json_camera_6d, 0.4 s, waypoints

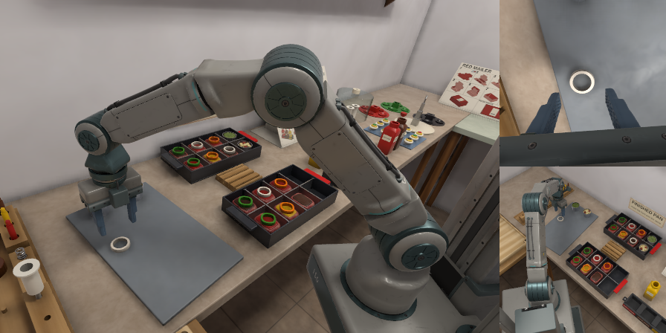R -296 126 670, -11 84 53, 71 -30 63, 57. Base. Camera 578, 12 -84 -53
{"arm": {"position": [-0.296, 0.126, 0.670], "rotation": [-0.692, -0.445, 0.568, 0.713, -0.302, 0.632], "gripper": 0.057}, "base": [0.000, 0.000, 0.000]}

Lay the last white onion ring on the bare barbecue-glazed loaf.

{"arm": {"position": [-0.298, 0.132, 0.674], "rotation": [-0.692, -0.448, 0.566, 0.713, -0.299, 0.635], "gripper": 0.057}, "base": [0.000, 0.000, 0.000]}
